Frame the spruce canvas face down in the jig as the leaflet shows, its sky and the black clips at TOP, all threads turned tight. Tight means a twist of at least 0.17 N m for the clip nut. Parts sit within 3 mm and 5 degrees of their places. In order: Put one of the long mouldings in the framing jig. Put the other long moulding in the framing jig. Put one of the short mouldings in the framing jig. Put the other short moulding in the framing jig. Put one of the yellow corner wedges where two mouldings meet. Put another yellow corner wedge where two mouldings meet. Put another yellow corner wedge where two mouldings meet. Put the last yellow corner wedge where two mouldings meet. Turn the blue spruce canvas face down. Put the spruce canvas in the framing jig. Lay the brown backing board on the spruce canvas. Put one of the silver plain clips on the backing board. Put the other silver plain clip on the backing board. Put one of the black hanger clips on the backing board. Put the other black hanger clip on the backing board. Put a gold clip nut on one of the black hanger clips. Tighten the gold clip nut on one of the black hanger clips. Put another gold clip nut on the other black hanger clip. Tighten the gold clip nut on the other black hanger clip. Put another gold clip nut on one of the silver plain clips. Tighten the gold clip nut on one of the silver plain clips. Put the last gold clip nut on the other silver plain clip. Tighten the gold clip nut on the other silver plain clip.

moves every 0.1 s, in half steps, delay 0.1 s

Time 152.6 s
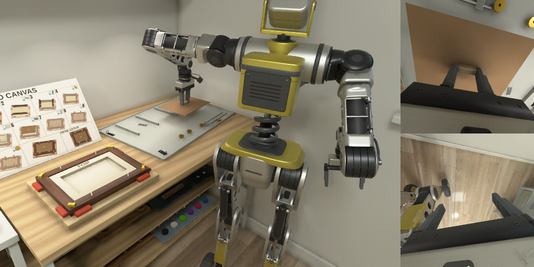C527 R646666469517598490593480468110e610598409 L482638603500600500445500416039e453548547

B500500501
B500500507
B500500518
L500500500 B500500531
L498500498 B500500543
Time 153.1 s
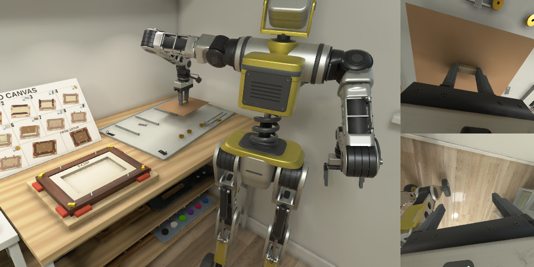C527 R646666472518598491594480471110e613598411 L478638600500600500448500414039e450549541

R500500502 B500500554
B500500563
B500500570
B500500575
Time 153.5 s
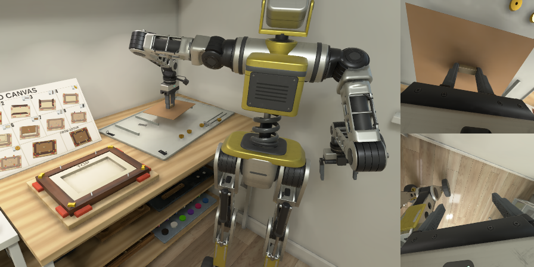C527 R646666486519598494597480487110e624599421 L458638584500600500463500407039e440548519

L498500498 B500500577
B500500577
B500500575
B500500570
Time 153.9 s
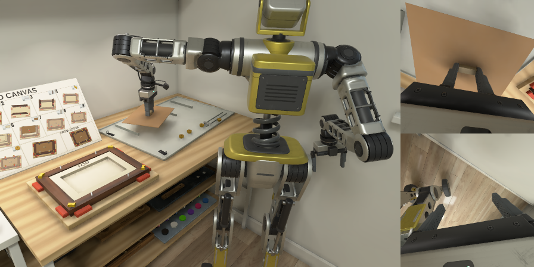C527 R641666505520598498598480510110e636599437 L436638557500600500485500401039e433548490

B500500563
L502498502 B500500554
B500500544
B500500532
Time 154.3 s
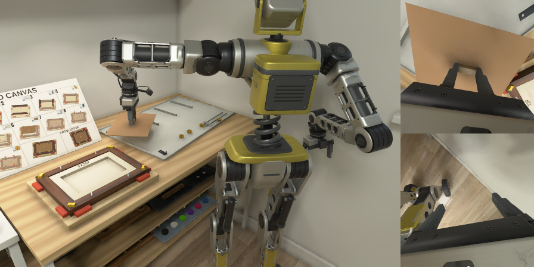C527 R636666517520598501595480525110e640599447 L425638535500600500502500400039e433548472

L500500502 B500500520
hold
R502500498 L500500504
hold
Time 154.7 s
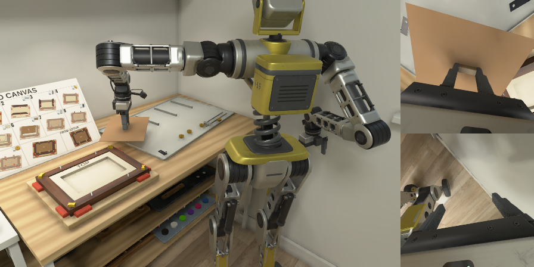C527 R633666521520598503593480532110e642598452 L422638526500600500508500400039e433549464

hold
L500498498
hold
hold
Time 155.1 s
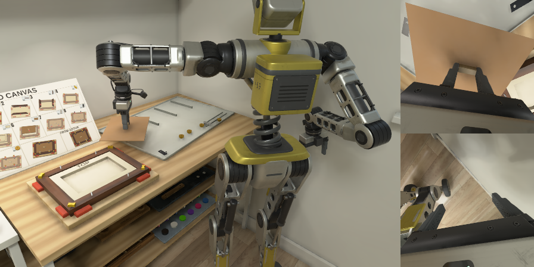C527 R633666521520598503593480531110e642598451 L422638527500600500508500400039e433549464

L499498486500506500500
L500498466500512500500
L499496436500520500500
L498494410500530500500
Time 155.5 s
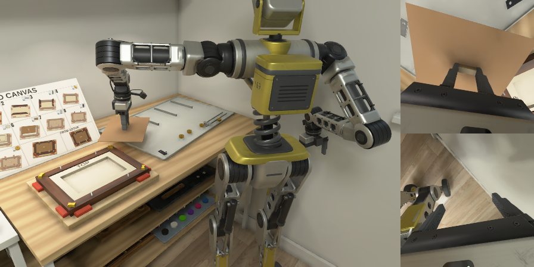C527 R633666521520598503593480531110e642598451 L422637523500600500504500400039e434546462

L496492390500538500500
L497492378500542500500
L497492374498542500500
L497492374498542500500
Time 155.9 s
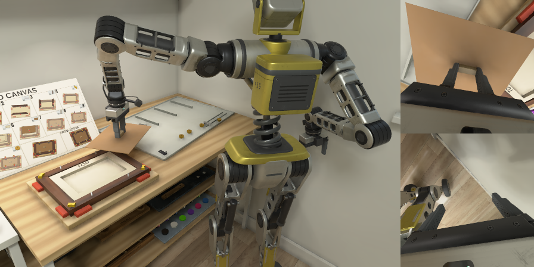C527 R633666521520598503593480531110e642598451 L421636501500600501478501402039e439529455

L497492378498542498500
L498492382500542498500
L497496398500536500500
L498502418498528500500
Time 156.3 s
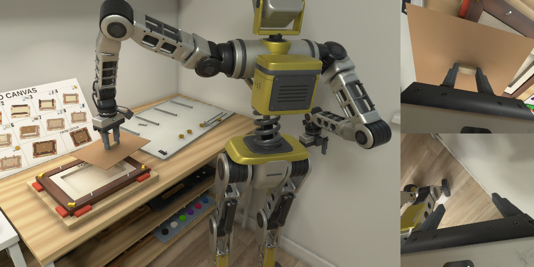C527 R633666521520598503593480531110e642598451 L421635475500600501449501414039e447519446

L498510450498520500500
L500514474
L499510490500504500500
hold
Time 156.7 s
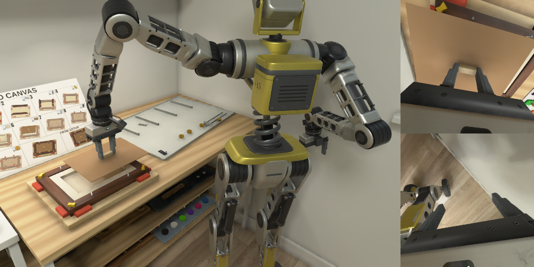C527 R633666521520598503593480531110e642598451 L420636463500600500437500422039e450519441

hold
hold
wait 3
L491500493
L479500483500500502500
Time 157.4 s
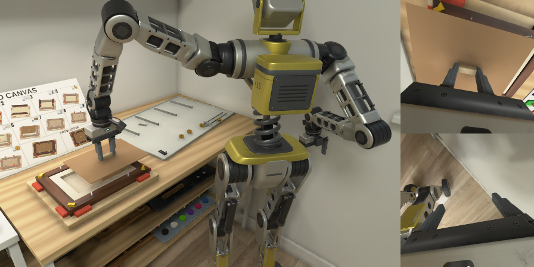C527 R633666521520598503593480531110e642598451 L420637463500600500437500423039e449520441

L462502469500500504500
L449506460498502506500
L455516463
L468526476500500504500
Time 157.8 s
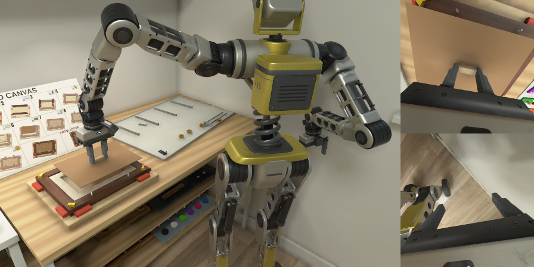C527 R633666521520598503593480531110e642598451 L413638457498600500436499423039e450523438

L483528487
L496526496
L500522500
L502516500
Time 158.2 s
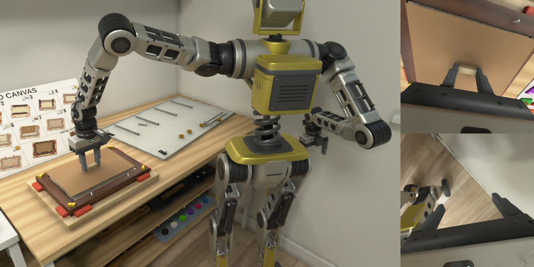C527 R633666521520598503593480531110e642598451 L409643453496600500436498423039e447528438

L504508500
L510502501
L512500501
L510498499
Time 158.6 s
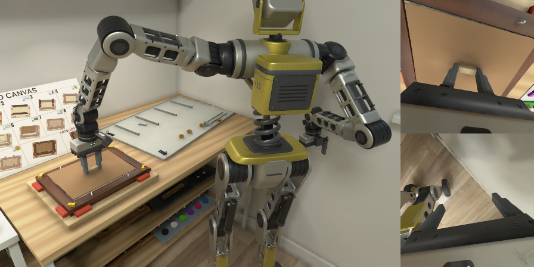C527 R633666521520598503593480531110e642598451 L410646454496600500436498423039e447529439

hold
L504500500
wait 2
L504504500498500496500
L502508500498500494500
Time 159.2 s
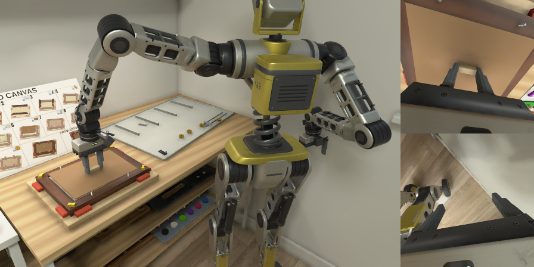C527 R633666521520598503593480531110e642598451 L411645454496600500436498423039e447528439

L500510500500500494500
L498508500500500496500
L498504500500500498500
hold
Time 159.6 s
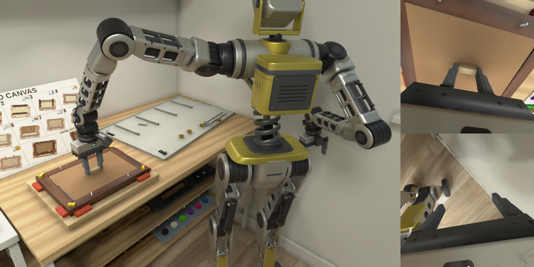C527 R633666521520598503593480531110e642598451 L411647454500600500436500423039e446531439

hold
L500502500500500500515
L500500500
hold
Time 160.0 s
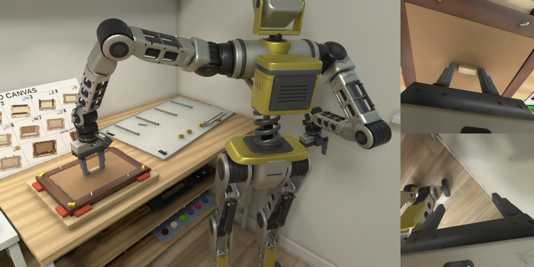C527 R633666521520598503593480531110e642598451 L410647454500600500436500423054e446531439

hold
hold
L500484500
L500470504
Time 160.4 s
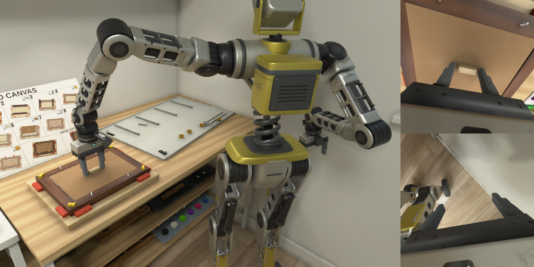C527 R633666521520598503593480531110e642598451 L410647454500600500436500423054e446531439

L506464528498496500500
L510466559500494500500
L515478591500490498500
L518492613500488498474
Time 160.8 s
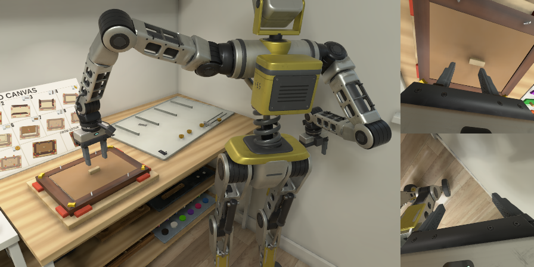C527 R633666521520598503593480531110e642598451 L412639462500600500438500421054e447526440

L521502625500488500500
L521502627500488500500
L521502627500486500500e472540534
L521502627500486500500
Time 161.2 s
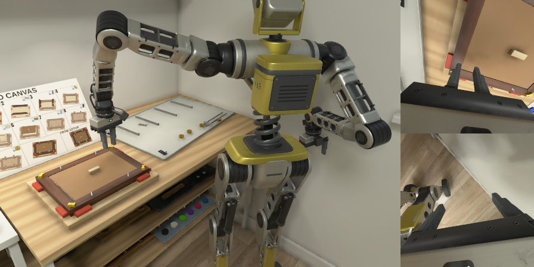C527 R633666521520598503593480531110e642598451 L416639489500600499446499416028e441527450

L519500627502486500500
L519500627502486500500
L519502627500486500500
L521502627500486500500
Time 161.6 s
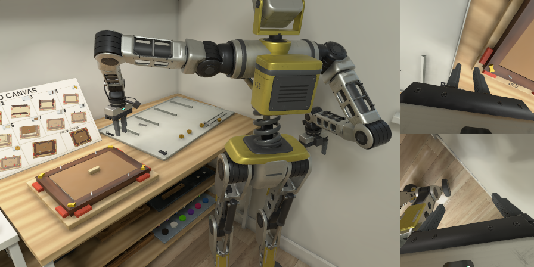C527 R633666521520598503593480531110e642598451 L420639516501600500455500411028e436540458

L521502625500488500500
L519500625500488502500
L519500627500486502500
L521502627502486500500e515570603
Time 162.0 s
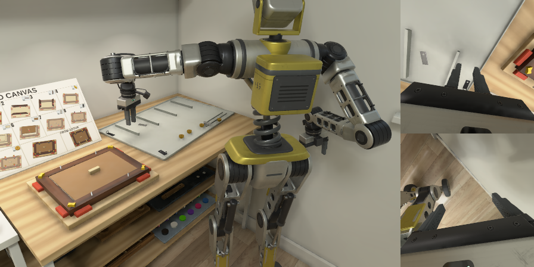C527 R633666521520598503593480531110e642598451 L424639543500600499464499407028e433560473

L521504625502488500500e526556606
L518508617500490502500e534544610
L517526591500492502500
L510542561500494502500
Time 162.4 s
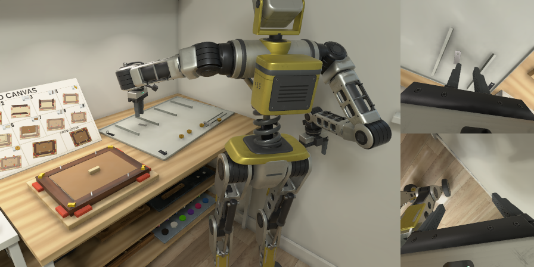C527 R633666521520598503593480531110e642598451 L429641568501600499472499404028e438573496

L504542530
L501532512
L498518502502500500500
hold
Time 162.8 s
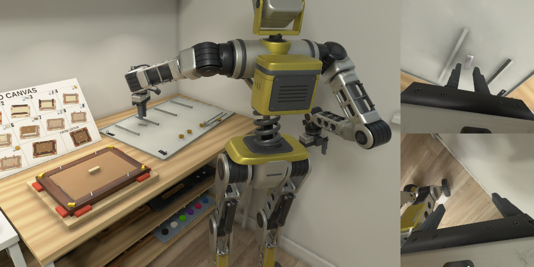C527 R633666521520598503593480531110e642598451 L430648574500600499474499403028e444578506

hold
hold
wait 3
L500506498
L498514496500498502500
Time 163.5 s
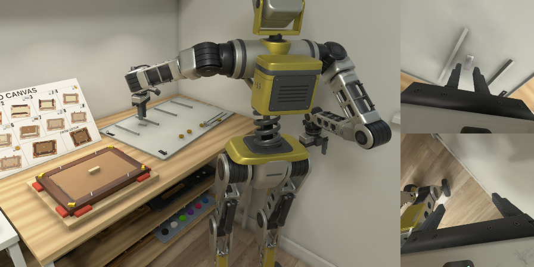C527 R633666521520598503593480531110e642598451 L430649574501600499474500403028e444578505

L498526496
L500534496
L500532498
L500526498
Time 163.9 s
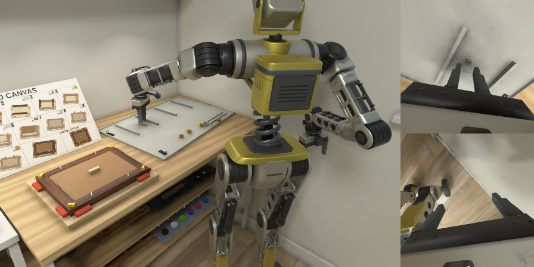C527 R633666521520598503593480531110e642598451 L429654573500600499475499403028e445580506

L500518500
L500512500
hold
hold
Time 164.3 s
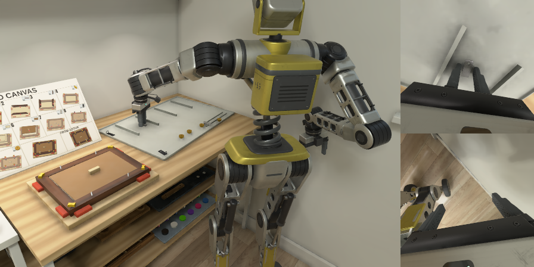C527 R633666521520598503593480531110e642598451 L429658573500600500475499403028e446581506

L500502500500500500472
hold
hold
hold
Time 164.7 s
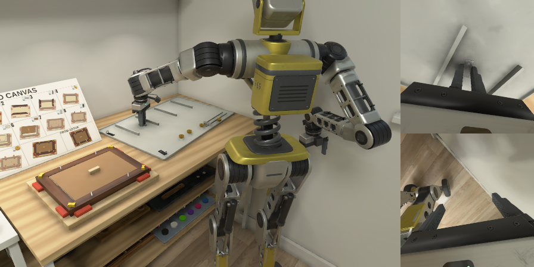C527 R633666521520598503593480531110e642598451 L429658573500600500475500403017e446581506

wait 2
L500502500
L500500500
L500488500
L500472500
L500448500
L500434494
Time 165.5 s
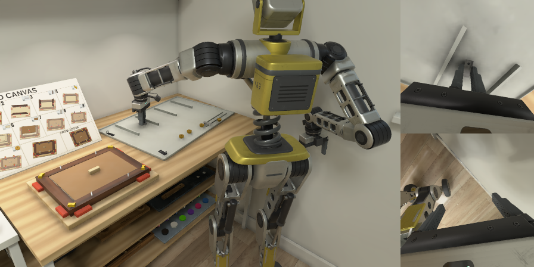C527 R633666521520598503593480531110e642598451 L429655573500600500475500403017e445581506

L496430472500502500500
L494436448500504498500
L490456415500506498500e462454413
L490480390500510498500e465446396
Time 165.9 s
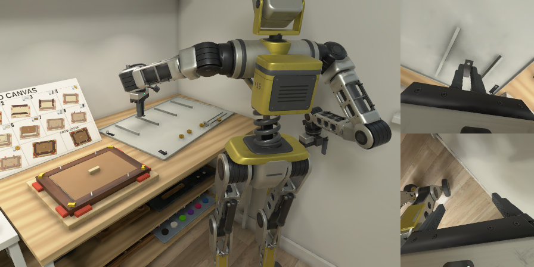C527 R633666521520598503593480531110e642598451 L429641568499600500474500404017e439574497

L489494378500512500500
L487498377498512500500
L487496377498510498500
L487496377500510498500
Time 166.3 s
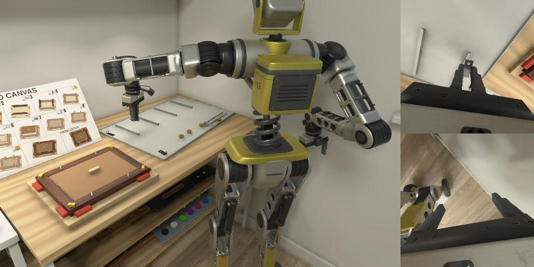C527 R633666521520598503593480531110e642598452 L426638543499600500466500406017e433561475

L487496377500510498500
L487496377500510498500
L487496377498510500500e526416442
L487496377498512500500
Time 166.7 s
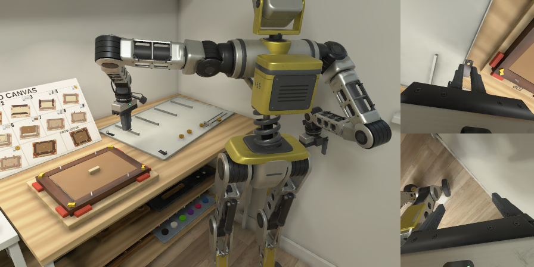C527 R633666521520598503593480531110e642598452 L424637517500600500459500409017e435541459

L487496379500512500500
L487496377500510500500
L487496377500510500500
L487496377498510498500
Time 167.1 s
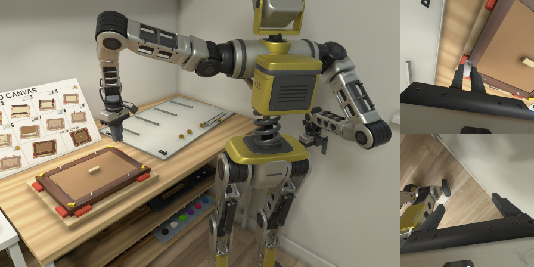C527 R633666521520598503593480531110e642598451 L421636487499600500451500413017e444523447

L487496379498512500500
L487496379500512500500
L487494377500510500500
L487496377500510500500
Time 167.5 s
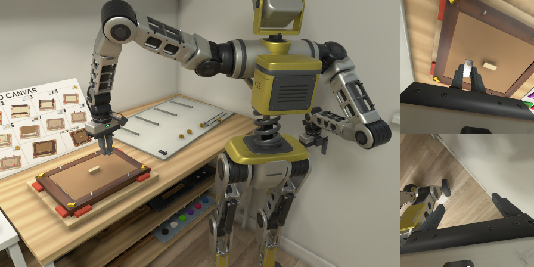C527 R633666521520598503593480531110e642598451 L418635461500600500444500417017e452520437

L487496381498512500500
L488496387498512500500
L491500402498510500500
L492506422500508500500
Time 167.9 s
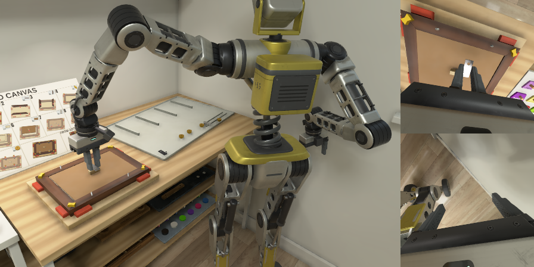C527 R633666521520598503593480531110e642598451 L416635439500600500439500421017e459523427

L494512450
L496514474
L499510492498502500500
hold
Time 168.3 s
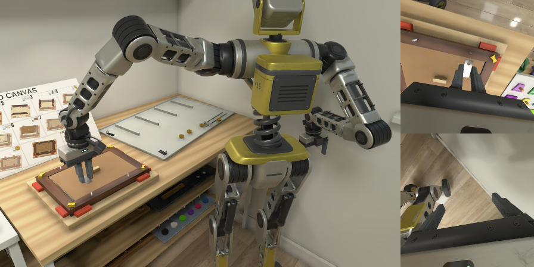C527 R633666521520598503593480531110e642598451 L415637427500600500436500423017e462528422

hold
hold
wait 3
L504506496500498500500
L507512491
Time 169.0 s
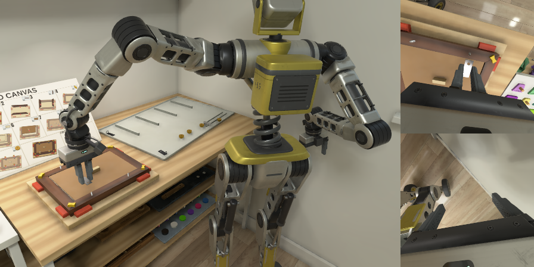C527 R633666521520598503593480531110e642598451 L415637427500600500436500423017e462528422

L509520491502498500500
L508526493
L504526496
L502522498
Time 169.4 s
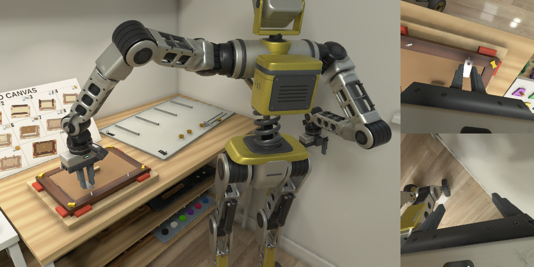C527 R633666521520598503593480531110e642598451 L416641425500600501437500423017e462531421

L500518498
L500514500
hold
hold
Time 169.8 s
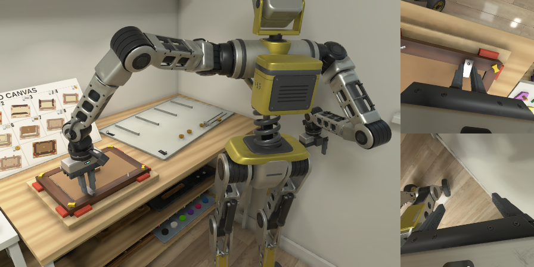C527 R633666521520598503593480531110e642598451 L416645425500600501437500423017e461533421

hold
L500506500
L500510500
L500512500
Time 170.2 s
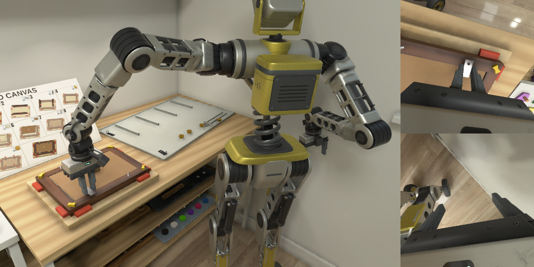C527 R633666521520598503593480531110e642598451 L416646425500600501437500423017e461534421

L500510500
L500506500
hold
hold
L500500500500500498512
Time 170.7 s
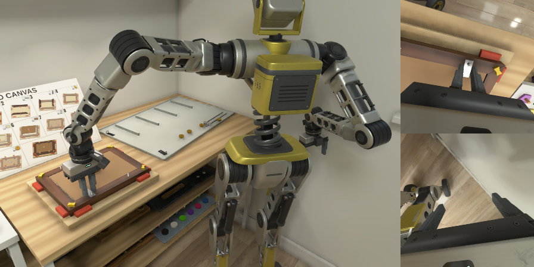C527 R633666521520598503593480531110e642598451 L417648425500600500437500423017e460535421

hold
hold
hold
hold
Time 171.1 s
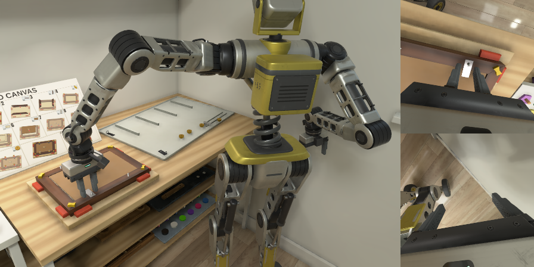C527 R633666521520598503593480531110e642598451 L417648425500600500437501423029e460535421

hold
hold
L500486500
L502470506500502500500
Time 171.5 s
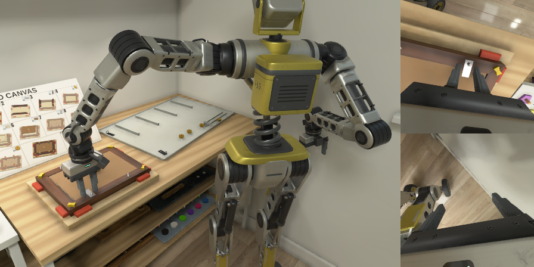C527 R633666521520598503593480531110e642598451 L417648425500600500437501423029e460535421

L516460523500512502500
L529460548500526502500
L545472575500542500500
L559490596500554500500
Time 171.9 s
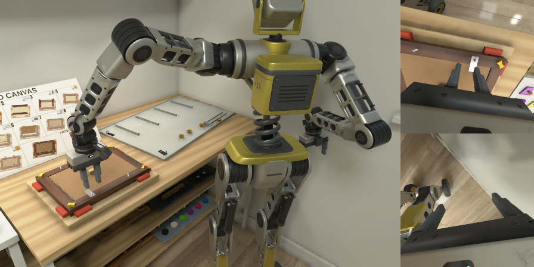C527 R633666521520598503593480531110e642598451 L420640430500600500430500429029e462527422

L564500606500558500500
L566500608500558500500
L566500608500558498500
L566502608500558498500e467500540
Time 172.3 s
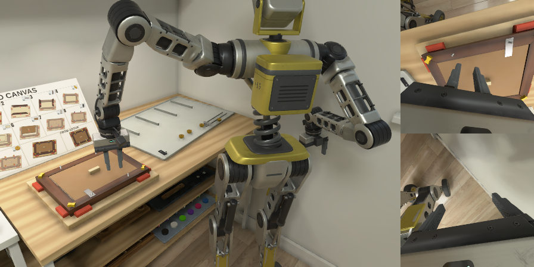C527 R633666521520598503593480531110e642598451 L433639452499600500407499463029e456519432

L566502606502558500500e473520522
L564500606502558500500e471534516
L564500606500558500500
L564502606500558500500
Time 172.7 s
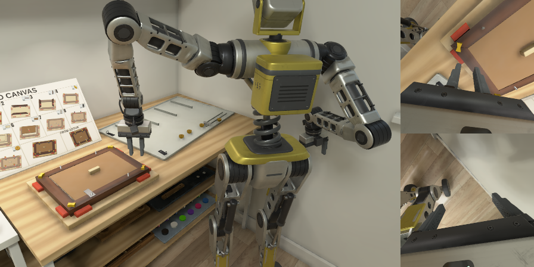C527 R633666521520598503593480531110e642598451 L447639475500600500400500505029e450521439

L564502606500560500500
L564500606500558500500
L566500606500558500500
L566502608502558500500
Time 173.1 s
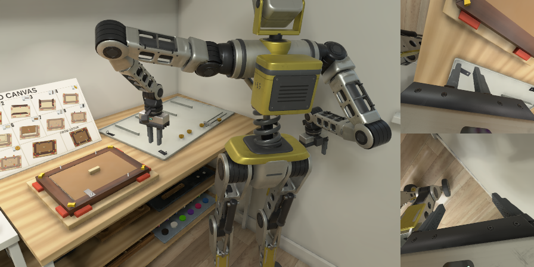C527 R633666521520598503593480531110e642598451 L460639497500600500412500547029e439535449

L566502606502558500500
L564500606500558500500
L564500606500558500500
L566500608500558500500e508580618
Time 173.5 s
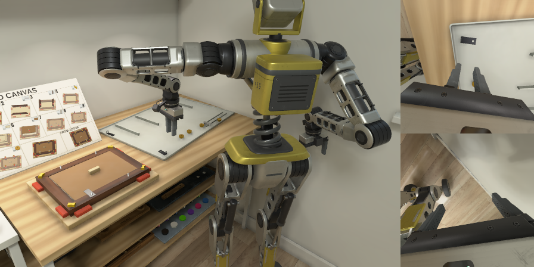C527 R633666521520598503593480531110e642598451 L474639520500600500440500580029e433555468

L566500608500558500500
L566500606500558500500
L566500606500558500500
L566500606502558500500
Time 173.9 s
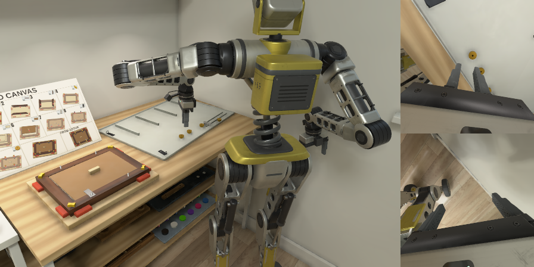C527 R633666521520598503593480531110e642598451 L488639543500600499479501598029e437571494

L566500606502560500500
L566500606502558500500
L564500604500556500500
L561504598500554500500
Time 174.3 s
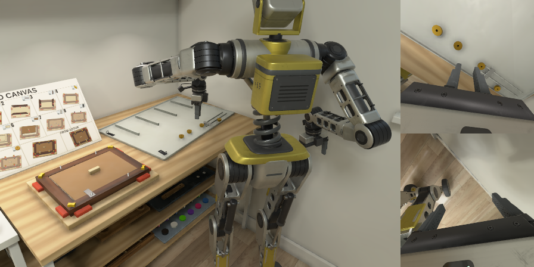C527 R633666521520598503593480531110e642598451 L502639566500600500522500598029e450577517

L548520579502544500500
L534534556502532500500
L516534529502518500500
L505528512
